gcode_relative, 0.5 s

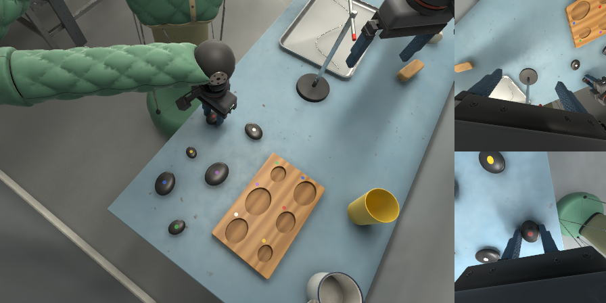R 588 57 17, 0 0 -100, -77 -64 0, 36. L 640 388 249, 0 0 -100, 0 -100 0, 110. Camera 958 0 637, -38 11 -92, 18 98 5

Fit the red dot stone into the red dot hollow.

T1 G91 G1 X42.0 Y16.4 Z43.0 A0.0 B0.0 C0.0 S26.4
T2 G91 G1 X-0.4 Y0.0 Z0.2
